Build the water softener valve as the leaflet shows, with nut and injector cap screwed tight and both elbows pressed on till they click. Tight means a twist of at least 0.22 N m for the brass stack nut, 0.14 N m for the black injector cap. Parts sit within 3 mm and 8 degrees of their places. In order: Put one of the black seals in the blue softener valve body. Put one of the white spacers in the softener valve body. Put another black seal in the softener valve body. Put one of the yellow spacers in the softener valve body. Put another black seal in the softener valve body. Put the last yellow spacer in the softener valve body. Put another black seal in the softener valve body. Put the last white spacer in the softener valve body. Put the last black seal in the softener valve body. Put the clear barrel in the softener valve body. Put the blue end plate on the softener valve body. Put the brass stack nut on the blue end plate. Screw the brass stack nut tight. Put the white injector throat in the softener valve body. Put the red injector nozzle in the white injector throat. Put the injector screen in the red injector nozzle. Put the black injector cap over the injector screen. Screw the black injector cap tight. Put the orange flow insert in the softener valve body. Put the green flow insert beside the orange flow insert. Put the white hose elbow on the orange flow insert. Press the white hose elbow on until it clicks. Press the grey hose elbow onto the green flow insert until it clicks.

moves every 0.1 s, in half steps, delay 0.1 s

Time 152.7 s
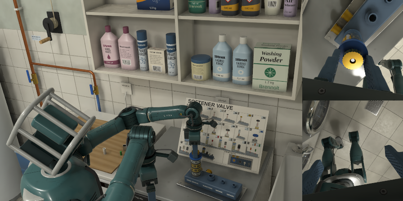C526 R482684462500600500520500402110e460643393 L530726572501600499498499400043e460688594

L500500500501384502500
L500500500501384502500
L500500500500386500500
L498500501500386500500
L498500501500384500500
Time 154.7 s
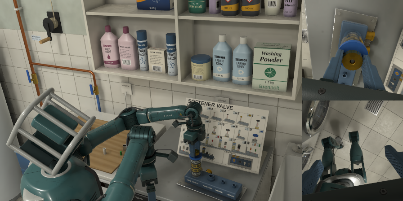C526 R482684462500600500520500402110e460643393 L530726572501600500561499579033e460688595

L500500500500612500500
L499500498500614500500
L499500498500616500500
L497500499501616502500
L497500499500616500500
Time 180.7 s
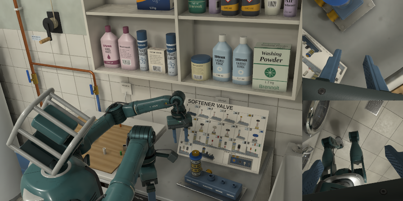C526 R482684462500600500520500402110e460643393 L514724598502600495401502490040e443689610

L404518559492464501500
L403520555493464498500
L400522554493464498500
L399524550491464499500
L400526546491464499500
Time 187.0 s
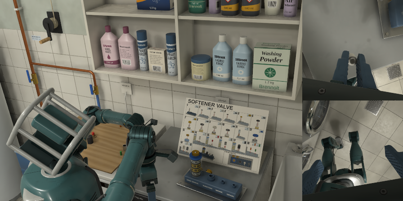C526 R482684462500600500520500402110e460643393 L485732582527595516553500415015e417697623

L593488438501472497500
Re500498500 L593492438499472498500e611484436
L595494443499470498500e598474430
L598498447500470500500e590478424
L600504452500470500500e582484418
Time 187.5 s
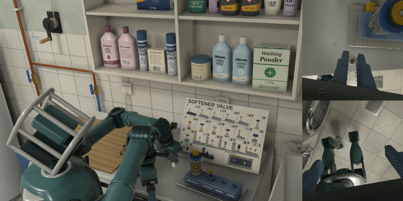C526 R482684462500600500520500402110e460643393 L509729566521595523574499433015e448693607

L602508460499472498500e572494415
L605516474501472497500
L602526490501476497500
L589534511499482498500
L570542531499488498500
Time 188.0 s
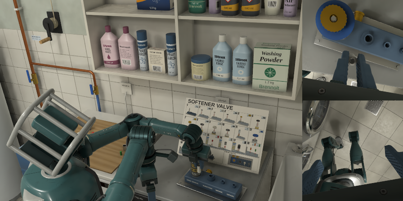C526 R482684462500600500520500402110e460643393 L535732557514595527589500453015e467692584

L546542535
L524538527499498498500
L510524516
hold
hold
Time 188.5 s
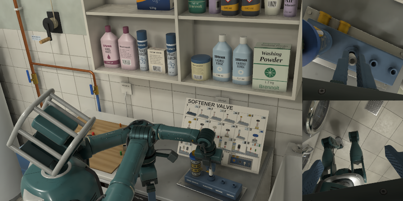C526 R482684462500600500520500402110e460643393 L546741562513595528591499459015e470695577

hold
hold
L501504502
L502506499502500499500
L502508499
L499510498
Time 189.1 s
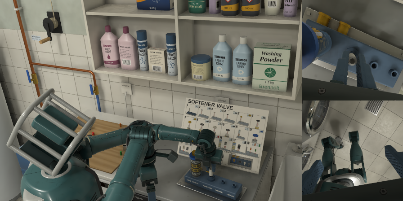C526 R482684462500600500520500402110e460643393 L546742563513595528591499459015e470696578

L500512500
L500512500
L500510500
L500510500
L501512502
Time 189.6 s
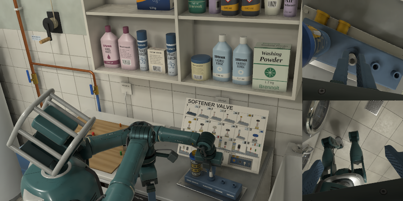C526 R482684462500600500520500402110e460643393 L546745563514595528591499459015e470697577

L500512500
L500512500
L500510500
L500506500
L500504500
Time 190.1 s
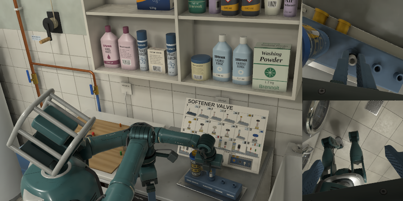C526 R482684462500600500520500402110e460643393 L546748563514595529591499459015e470698577

hold
hold
L500500500
hold
hold
hold
L500500500500500500513
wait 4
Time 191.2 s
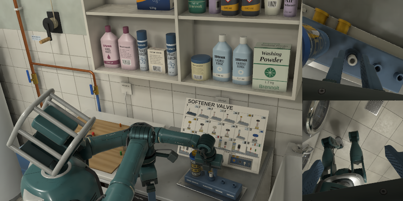C526 R482684462500600500520500402110e460643393 L546748563513595528591499459028e470698578

hold
L481488475500500500512
L456476452
L428466453500498500500
L410466472502496499500
L396470500502496499500
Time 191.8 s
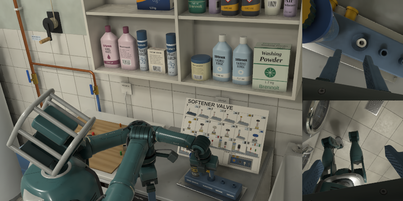C526 R482684462500600500520500402110e460643393 L538743555514595529591499459040e468697582

Re500500500 L392476523503496501500e449476577
L393482544503494501500e440460578
L395488556504494501500e432462577
L399492563503494501500e425482575
L403494568503494501500e419494571
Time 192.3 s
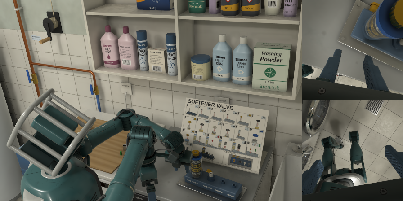C526 R482684462500600500520500402110e460643393 L512738562515594532593498463040e454691601

L406498575503494501500e409500568
L406500577504494501500
L411500578504494501500
L413500579504494501500
L415502583503494501500
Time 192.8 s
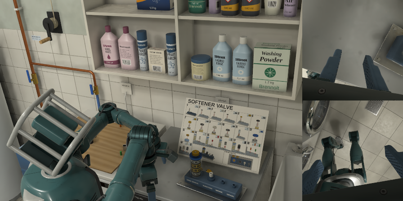C526 R482684462500600500520500402110e460643393 L488737580514592535594498467040e431691617

L415502583503494501500
L417504582504494501500
L419504583
L420504585504496499500
L420506585504494499500
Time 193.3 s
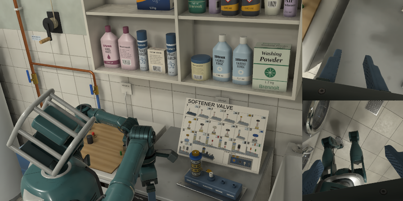C526 R482684462500600500520500402110e460643393 L466738602512591539596499471040e399694625

L420508585504494501500
L422508587504496501500
L425506588504496499500
L425508588504494499500e401510452
L425508588e413514450
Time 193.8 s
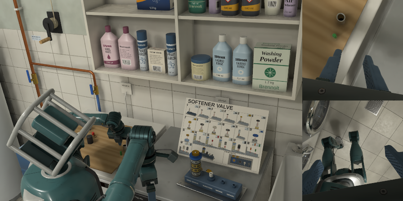C526 R482684462500600500520500402110e460643393 L445739624512590542597499475040e366697617

L425510588503496501500e426510452
L425510590504494501500e437508454
L427512589504494499500
L427514589504496499500
L425514590504496501500
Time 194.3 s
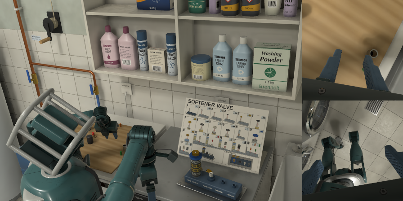C526 R482684462500600500520500402110e460643393 L426742647510589545598499480040e348699605

L428514591504494499500e474506475
L428516591504494499500e483510483
L430518590504496499500e490510489
L433520587504496501500e499508498
L441522580504496501500
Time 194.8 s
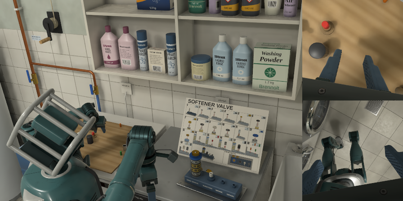C526 R482684462500600500520500402110e460643393 L406746671509588548599499484040e342700599

L449524571504496499500
L462526554
L475524536502498499500
L490516519
L498506505
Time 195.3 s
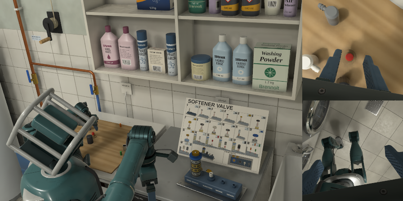C526 R482684462500600500520500402110e460643393 L394753687508587549599499486040e343702601

hold
hold
L500510500
L500522500
L502526499e503514501
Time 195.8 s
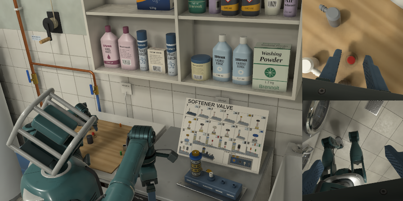C526 R482684462500600500520500402110e460643393 L394754688507586550599499486040e343702601

L502524499e503514501
L500514500e500502500
L500506500e500500500
hold
L500500500501500502470
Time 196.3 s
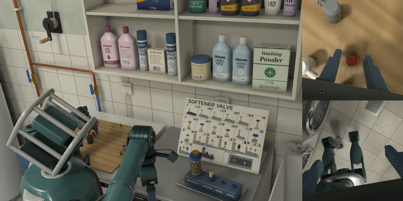C526 R482684462500600500520500402110e460643393 L394759688507586550599499487040e344703601

hold
L500500500500500500500
hold
hold
hold
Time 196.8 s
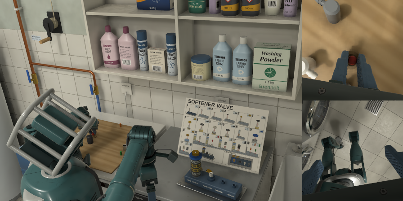C526 R482684462500600500520500402110e460643393 L394759688507586550599500487015e344704601

hold
L500500500500500500495
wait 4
L507472495
L515446488
L539436467500504500500
L562446448500506500500e501490502
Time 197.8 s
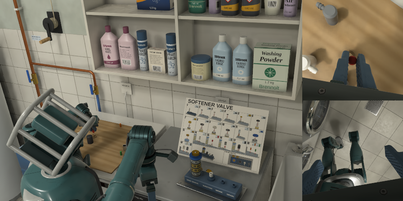C526 R482684462500600500520500402110e460643393 L396752686507586550599500486015e343702601

L579454436500506500500e504494505
L584460432500508500500e510494511
L587464429500508500500e519494519
L587468429498508501500
L586470432497508499500
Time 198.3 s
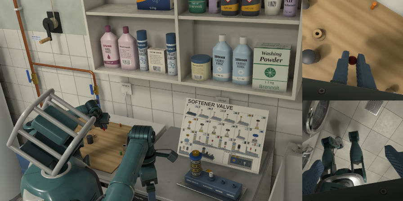C526 R482684462500600500520500402110e460643393 L417741669510586550598500480015e345700603

L587472429497508499500
L587472429500508500500
L587474427500508500500e561496540
L587474429500508500500e568498542
L587474429500508500500e576496541
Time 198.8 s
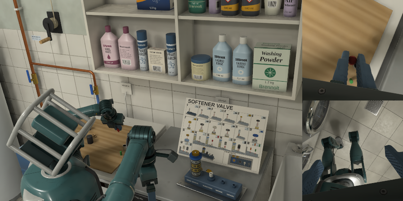C526 R482684462500600500520500402110e460643393 L439733650514586549596500473015e356697612

L587476429500508500500e584492540
L589476428500508500500
L589478427498508501500
L587478427498508501500
L587478429499508498500
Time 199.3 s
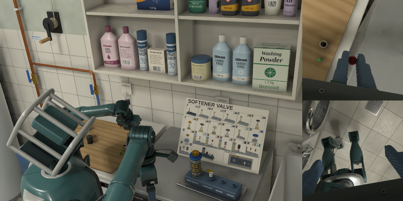C526 R482684462500600500520500402110e460643393 L462727632517586547594500466015e379696622

L589480428499508498500
L589480428500508500500
L589480427500508500500
L589482427500508500500e611480484
L587482427500508500500
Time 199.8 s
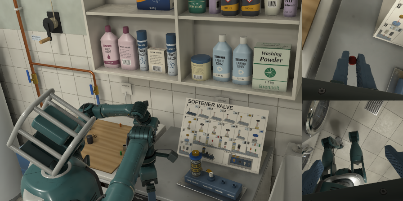C526 R482684462500600500520500402110e460643393 L485721613521586546592499460015e408693624

L589482428500508500500
L589484427499508498500
L589486427499508498500e592474455
L589486427501508497500e586466449
L589486427502508499500e583468441
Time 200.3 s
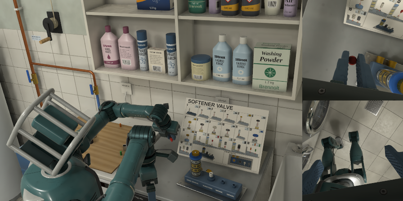C526 R482684462500600500520500402110e460643393 L508717594523587544589499454015e435688615

L589488427500508500500
L589490428499508498500
L589492428499510498500
L589496427499510498500
L587504427499508498500
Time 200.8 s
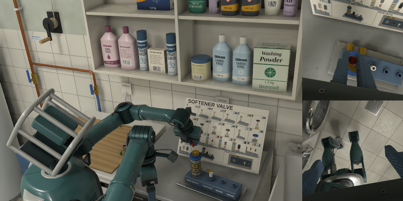C526 R482684462500600500520500402110e460643393 L531714575526587542585500448015e456682598

L576520437500508500500
L560538454
L534556475
L512570492501502497500
L501578502
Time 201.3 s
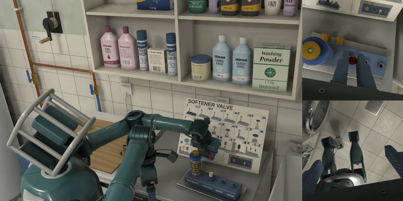C526 R482684462500600500520500402110e460643393 L546723562528587541583500444015e468684580

L499576503
L499564503
L498550501
L500530500
hold
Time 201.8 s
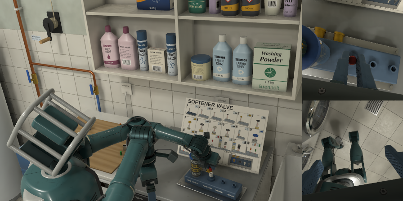C526 R482684462500600500520500402110e460643393 L546739563529586542583499444015e468693582

hold
hold
L498500501498500501500
L501504502
L501508502
L500510500
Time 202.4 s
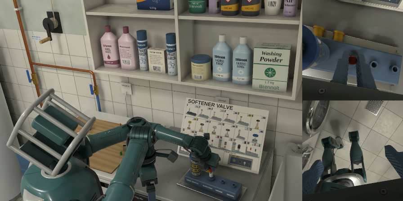C526 R482684462500600500520500402110e460643393 L546740563529587541583499444015e468694582

L500508500
L500508500
L500510500
L500510500
L500508500
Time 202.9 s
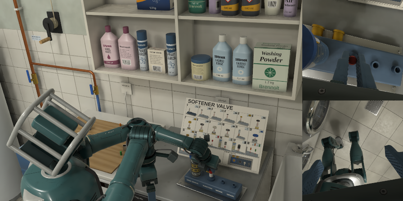C526 R482684462500600500520500402110e460643393 L546743563529587541583499444015e468695582

hold
hold
L500502500500500500513
hold
hold
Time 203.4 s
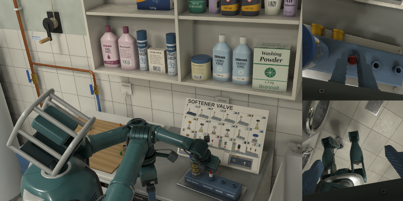C526 R482684462500600500520500402110e460643393 L546744563529587541583499444023e468695582

hold
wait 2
L488476483
L475452466500500500518
L458432458500498500500
L441430465500496500500
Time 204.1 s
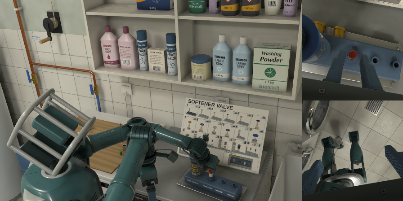C526 R482684462500600500520500402110e460643393 L544739560529587541583499444028e468693582

L420442494500492500500e475462538
L405458525500490500500e456456562
L400478552501488502500e443456573
L400492567499486503500e435464574
L403504574499484503500
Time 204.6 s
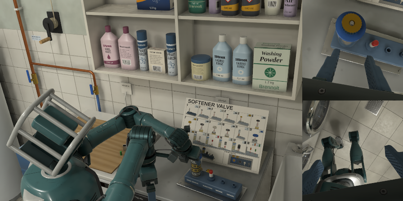C526 R482684462500600500520500402110e460643393 L524726560527586543586498449046e460683593

L407510579499484503500
L412516582501486502500
L415518583501486502500
L417522584501486502500
L418524586501486502500
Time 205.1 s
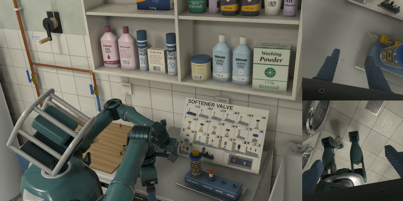C526 R482684462500600500520500402110e460643393 L500728580521586546592498460046e440684612

L420526585501486502500
L422526585500486500500
L424528586500486500500
L425528588501486502500
L426530585501488502500
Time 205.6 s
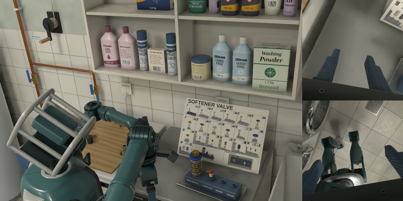C526 R482684462500600500520500402110e460643393 L480735603516586548596498472046e412691623

L426530585500488500500
L427532587500488500500
L427532589500486500500
L429534588500486500500
L430534586500488500500
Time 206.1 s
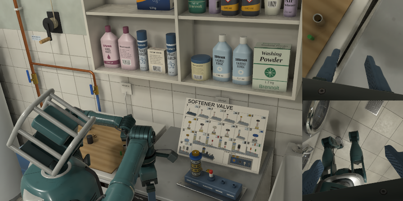C526 R482684462500600500520500402110e460643393 L461743625510587549598499483046e384696623

L437534579501490502500e433510477
L444532570503490501500e448512480
L456528556502492499500
L468524541500494500500
L483514523500496500500
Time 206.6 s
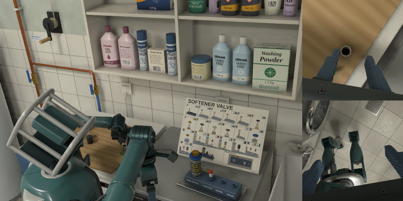C526 R482684462500600500520500402110e460643393 L445752645505586550600499492046e367699618

hold
hold
hold
L499512498
L499524498
L500530500
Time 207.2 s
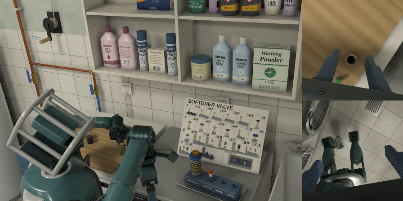C526 R482684462500600500520500402110e460643393 L443754648504586550600499494046e366699617

L500526500
L502516499
L502506499500502500500
hold
L500500500500500500471
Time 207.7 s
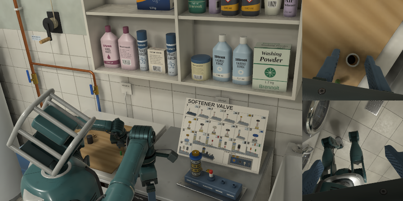C526 R482684462500600500520500402110e460643393 L443760647504586550600499493046e367698618

hold
hold
hold
hold
hold
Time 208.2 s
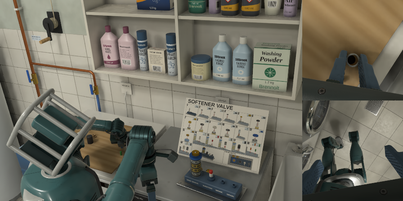C526 R482684462500600500520500402110e460643393 L443760648504586550600499493022e367698618

hold
L500500500500500500494
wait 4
L506474492500502500500
L514450478
L534442452500506500500
L554450430500510500500
L566458417500512500500
